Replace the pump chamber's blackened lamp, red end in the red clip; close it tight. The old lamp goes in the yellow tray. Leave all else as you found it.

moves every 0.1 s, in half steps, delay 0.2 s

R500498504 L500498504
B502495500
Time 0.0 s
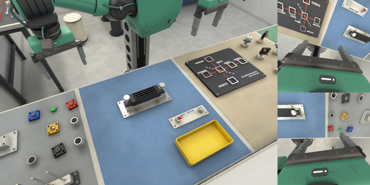C552 R440595347500600501417500445110e387556422 L565590396500600500416500445110e630548462

B506483500
B510469501
B512463501
B511468500
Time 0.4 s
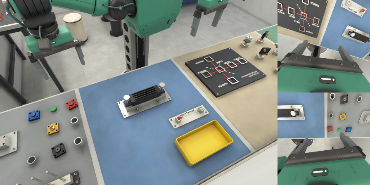C552 R437594343499600500417500445110e383556417 L561589392499600499416499445110e626548457

L500498504 B506482500
hold
hold
hold
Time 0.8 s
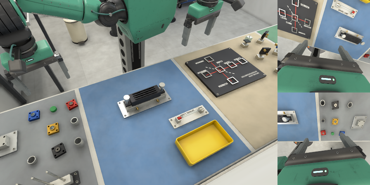C552 R430596334500600501417501445110e377556410 L554590383500600500416500445110e620548450

hold
hold
hold
hold
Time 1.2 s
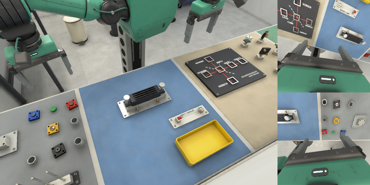C552 R430596335500600501417501445110e377556410 L555590384500600500417500445110e620548450

hold
L502498504
hold
L498500500
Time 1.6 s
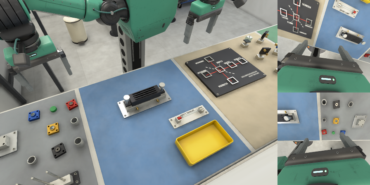C552 R431595335500600501417500445110e377556410 L555590384500600500417500445110e620548450

L490510493500506500500
L471532475500514500500
L448558455500524500500e455544438
L427576442500530498500e438560425
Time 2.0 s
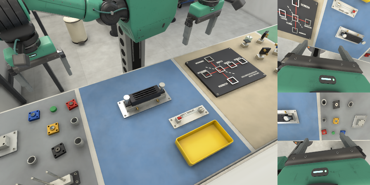C552 R431595335500600501417500445110e377556410 L552593382500600500414500449110e618550447

L417582444500534498500e430566425
L418578454498532500500e433562435
L434558471498524502500e448550455
L461534486498516502500
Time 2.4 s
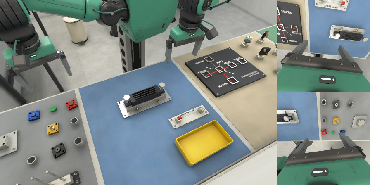C552 R430596335500600501417500445110e377556410 L536609370500600501405501469110e605562433

hold
hold
hold
hold
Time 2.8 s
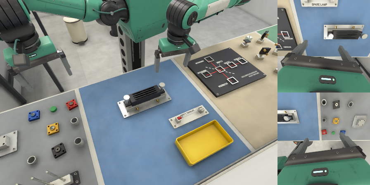C552 R431595335500600501417500445110e377556410 L531614368500600500403500476110e601566430

hold
hold
L500496506
hold
hold
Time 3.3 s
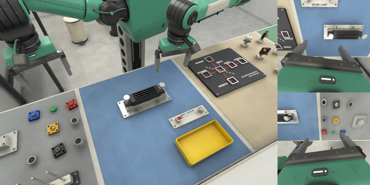C552 R431595335500600501417500445110e377556410 L531614368500600500403500476110e601565430

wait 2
R500498504
R498502506500502498500
R496508506502506498500
R494512508502508498500e492520496
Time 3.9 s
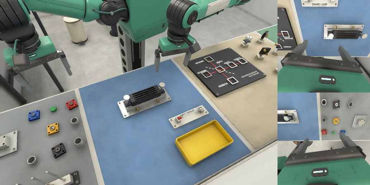C552 R430596335501600501416501446110e377556410 L531613368500600500403500476110e601565430

R493516510502508496500e488530497
R493522510502510496500e486536497
R495526512504512496500e486538497
R499530512506514494500e486544495
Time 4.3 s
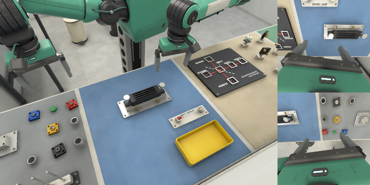C552 R429600337503600503413504452110e375561410 L531613368500600500403500476110e601565430

R503532512506514494500e488548491
R509536512506514494500e489554487
R515538513506514494500e491556484
R521538511506514494500e495558480
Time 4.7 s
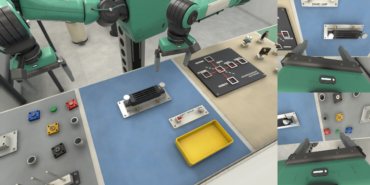C552 R430607338508600506409510460110e372571409 L531613368500600500403500476110e601565430

R529536511506512496500e499558476
R537534510506510496500e504558470
R543530510506510498500e510554463
R548528508506508498500e514548461
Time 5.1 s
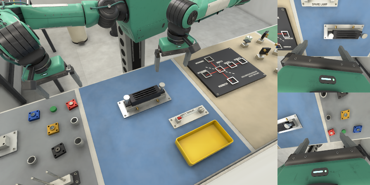C552 R436616340513599509406515469110e371582406 L531613368500600500403500476110e601565430

R554524507504508500500e518544457
R557518509502506500500e520540457
R559510509500506502500e524530455
R559504509500504504500
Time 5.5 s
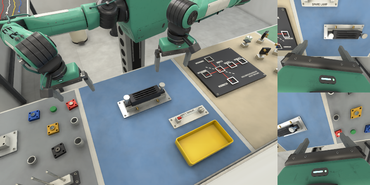C552 R446620341513599511405516474110e374591398 L531613368500600500403500476110e601565430

R558500507500504506500
R556498507498504506500
R553494509496504506500e530502462 Le496504498
R547490510494502506500
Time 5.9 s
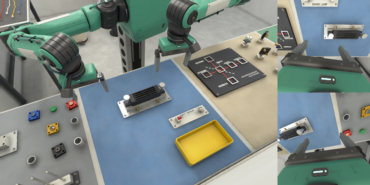C552 R458621342510599510403512477110e381596388 L531613368500600500403500476110e601565430

R547484510492504506500
R542484508492504506500e528488469
R532486506494502506500e523486475 Le498498498
R526486509494502506500e523486479
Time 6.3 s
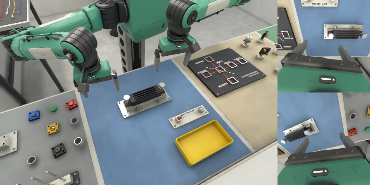C552 R468618343505600505402506480110e386594382 L531613368500600500403500476110e601565430

R522488509494502506500e521490481
R518488505494502504500e517488485
R514490505496502502500e511492489
R508492506e508494494
